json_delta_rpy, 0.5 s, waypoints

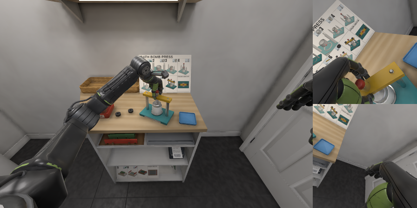R 390 -233 303, 0 0 -100, 100 0 0, 96, tips 15 -12 123, 21 106 124, 4 106 125, -13 107 122, -28 104 102. L 627 190 146, 0 -3 -100, -99 17 0, 29, tips 15 -24 124, 24 -68 125, 6 -68 125, -10 -43 56, -22 -42 51. Camera 106 26 495, 76 24 -60, 30 -95 0

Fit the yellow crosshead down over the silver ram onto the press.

{"right": {"position": {"x": -0.2, "y": -0.2, "z": 0.0}, "rotation": {"roll": 0.1, "pitch": 0.0, "yaw": 0.0}}, "left": {"position": {"x": 0.2, "y": -0.5, "z": -5.7}, "grip": 0.29, "thumb": {"thumb_x": 0.0, "thumb_y": 1.1, "thumb_z": 0.0}, "index": {"index_x": 0.0, "index_y": -1.0, "index_z": 0.0}, "middle": {"middle_x": -0.2, "middle_y": -1.0, "middle_z": 0.0}, "ring": {"ring_x": -0.1, "ring_y": -0.3, "ring_z": -0.3}, "little": {"little_x": 0.4, "little_y": 0.0, "little_z": 0.1}}}
